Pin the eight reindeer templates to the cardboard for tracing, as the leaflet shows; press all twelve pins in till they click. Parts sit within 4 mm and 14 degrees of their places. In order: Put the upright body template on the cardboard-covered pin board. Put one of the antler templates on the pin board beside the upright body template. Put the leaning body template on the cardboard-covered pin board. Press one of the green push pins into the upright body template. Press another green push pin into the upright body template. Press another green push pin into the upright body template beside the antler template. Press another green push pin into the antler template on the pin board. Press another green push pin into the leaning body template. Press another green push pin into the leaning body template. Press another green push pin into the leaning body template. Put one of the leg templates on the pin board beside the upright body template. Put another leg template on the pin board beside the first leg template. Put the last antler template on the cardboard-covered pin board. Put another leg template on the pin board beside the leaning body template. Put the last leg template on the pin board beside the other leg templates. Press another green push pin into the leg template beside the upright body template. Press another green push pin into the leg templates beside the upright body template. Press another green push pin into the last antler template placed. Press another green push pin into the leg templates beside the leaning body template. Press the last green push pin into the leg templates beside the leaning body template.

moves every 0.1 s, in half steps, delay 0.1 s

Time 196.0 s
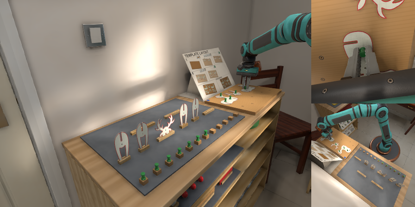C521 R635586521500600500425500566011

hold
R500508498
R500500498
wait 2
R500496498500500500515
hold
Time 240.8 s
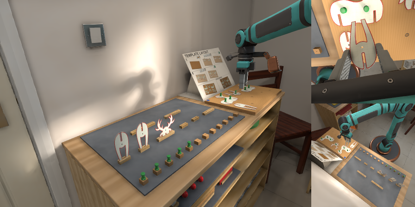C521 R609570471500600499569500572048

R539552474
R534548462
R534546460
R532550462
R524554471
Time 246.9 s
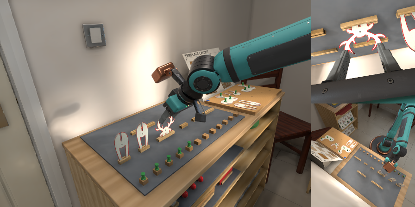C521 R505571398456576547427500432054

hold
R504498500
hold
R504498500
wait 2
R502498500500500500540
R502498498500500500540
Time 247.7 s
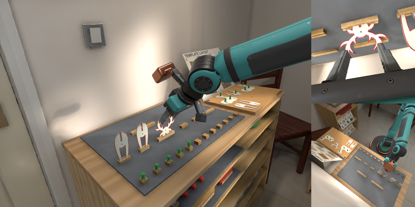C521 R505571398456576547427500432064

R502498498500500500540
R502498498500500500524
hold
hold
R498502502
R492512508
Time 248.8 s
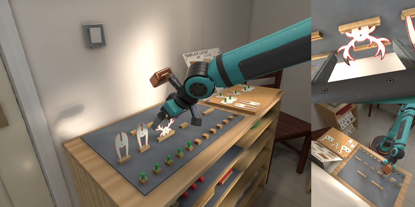C521 R502577401456577547427500432110

hold
hold
hold
R500498500500500500490
hold
hold
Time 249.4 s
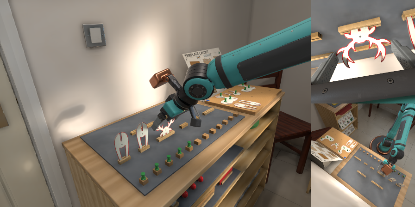C521 R502577401456577547427500432104

hold
R502486498500500500495
R502466498
R508448504500506500500
R521436513498514498500
R546444531494532496500
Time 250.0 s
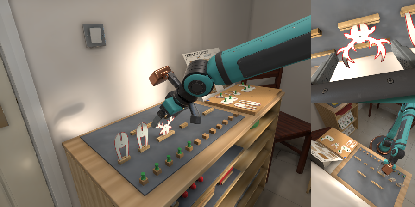C521 R502572402457577548426500433104

R577464554490554493500
R602484572488572493500
R617496583485582491500
R621498587484586493500
R621498587482588493500
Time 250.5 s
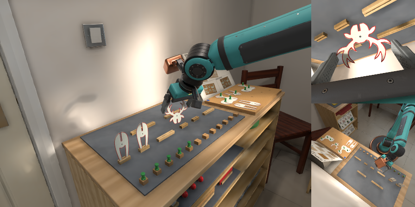C521 R519567414480582553405499467104

R623500587482588495500
R623500587482588497500
R623502587482586501500
R623500585482586503500
R623500585482586505500
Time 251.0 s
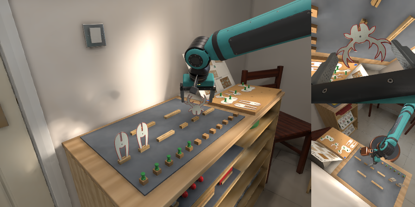C521 R543567431511589543404499527104

R621500585484586507500
R619500585484586509500
R619500585486584509500
R619500583489584511500
R619500583491582513500
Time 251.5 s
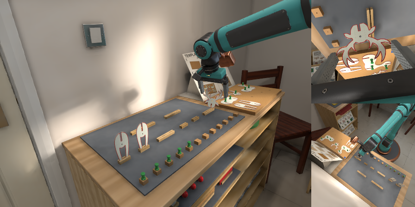C521 R566567449524595522435499576104

R619500583493582514500
R617500583493582516500
R617500583495582516500
R615502583497582516500
R617500581499582516500
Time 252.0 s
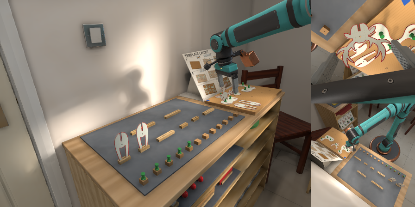C521 R589568466520598503487500599104

R617500581503582516500
R617500581505582518500
R615500582507582516500
R615504580507580516500
R611508576509578514500
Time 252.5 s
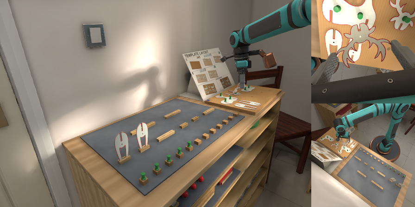C521 R613568483507600497544500590104

R596524559509564512500
R570546530506542506500
R548556499504520502500
R537552474
R536544462
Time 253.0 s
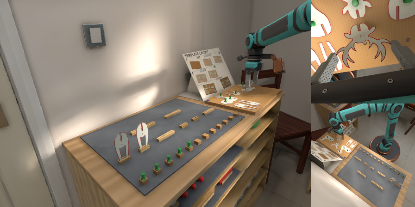C521 R629576491500600499572500569104

R536542458
R530546464
R522552473
R515544481
hold
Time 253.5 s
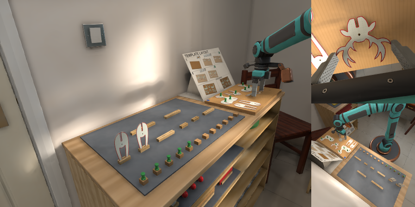C521 R635586484500600500572500569104

hold
hold
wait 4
R498496496
hold
hold
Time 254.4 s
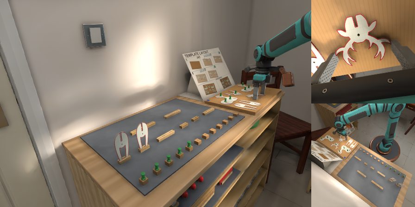C521 R636588484500600500572500569104

R498500498
R498504498
hold
hold
hold
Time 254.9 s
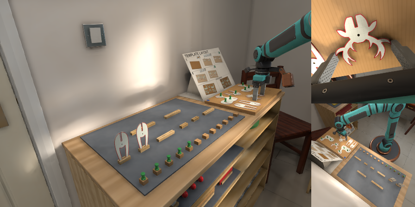C521 R636589484500600500572500569104

hold
R500496498500500500510
R500496498500500500506
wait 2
R496486494500498500500
R489464489500494500500
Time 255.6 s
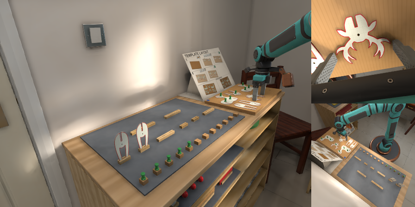C521 R636589484500600500572500569110

R466452472498480496500
R433456450496460492500
R402468428493442488500
R385478415491432486500
R381480411493428486500
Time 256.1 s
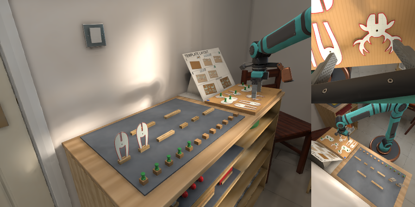C521 R625582476505600498555499583110

R381482411493428486500
R383482413495428486500
R383482413497428486500
R383482413497430484500
R383480411499430484500
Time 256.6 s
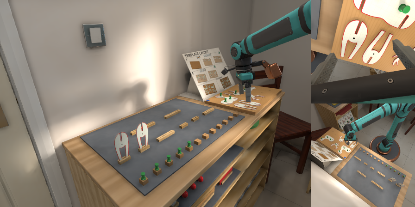C521 R601579458517599499507499600110

R383482413501430484500
R383482413503430486500
R383482413505428488500
R383482413505428488500
R383482413507428490500
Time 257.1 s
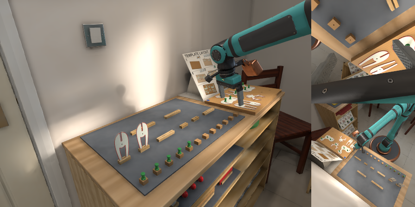C521 R577575441526596512459500591110

R383482413509430489500
R383482413509430489500
R381482411512428491500
R381482411512428493500
R379482411514426495500
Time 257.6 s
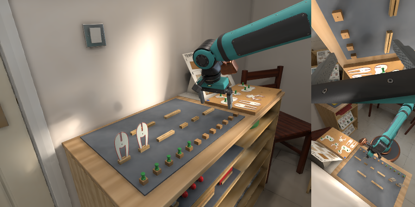C521 R553572423524592531420501560110

R379482411514426495500
R379482411516426497500
R377482411516426499500
R377482411516426501500
R377482411514426501500
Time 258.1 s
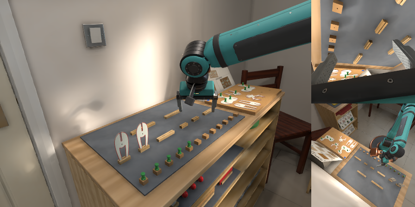C521 R529569405507587549401501512110

R379482409514426503500
R379482409514426505500
R379480409514424507500
R377484413513426509500
R377488417513426511500
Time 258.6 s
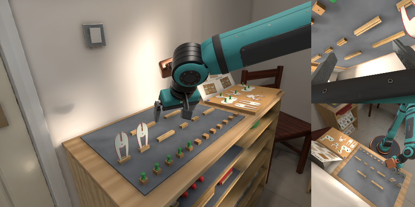C521 R507566389482582555406502466110

R390502438509440512500
R414522471507458510500
R444530497502478506500
R470526508
hold
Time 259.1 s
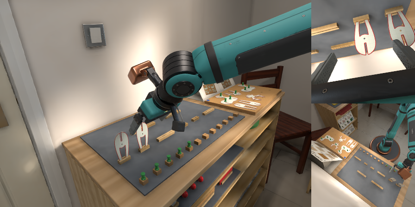C521 R486568378458577548426501433110

hold
hold
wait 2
R504498502
hold
hold
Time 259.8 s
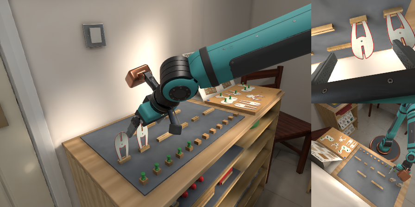C521 R485569379457577548426500432110

hold
hold
R502496500500500500460
R502496500500500500460
R502496500500500500461
hold
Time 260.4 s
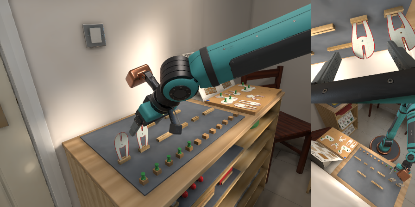C521 R485569379457577547426500432080

hold
hold
R500504502
R494514508
R489524515
R483530521
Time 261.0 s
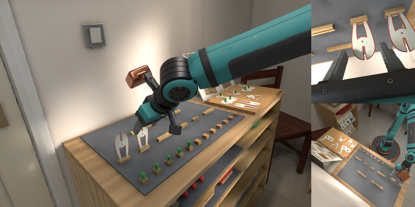C521 R484571380457577547426500432063

R485526519
R491516511500500502500
hold
hold
hold
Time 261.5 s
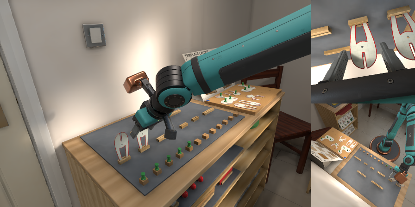C521 R482574383456576547426500432063

hold
R502498500500500500481
hold
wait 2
R504486500
R504466500500500500495
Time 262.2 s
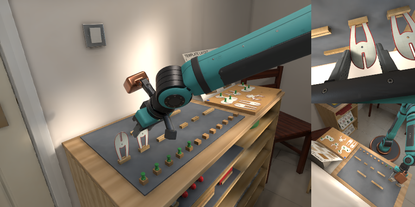C521 R482575383456576547426500432048

R510446505498504500500
R523436515498510498500
R548444533496524498500
R577464558494538494500
R603484576492550494500
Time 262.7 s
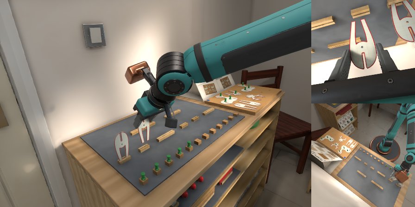C521 R484566385459577548423499436048

R615496587490556493500
R621498591490560493500
R623498591490562493500
R623498591490562495500
R623498591488560497500
